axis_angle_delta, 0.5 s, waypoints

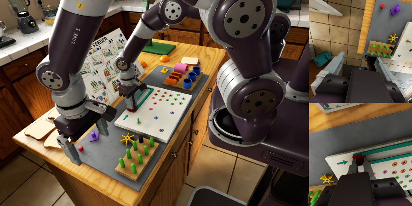R 522 5 55, -1 0 -100, -1 -100 0, 20. L 386 364 235, 0 0 -100, 0 -100 0, 94. Base. Camera 56 564 640, 41 -66 -63, -87 -48 -6

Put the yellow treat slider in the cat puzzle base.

right position: 0.7 -14.6 1.1
left position: 0.0 0.0 0.0
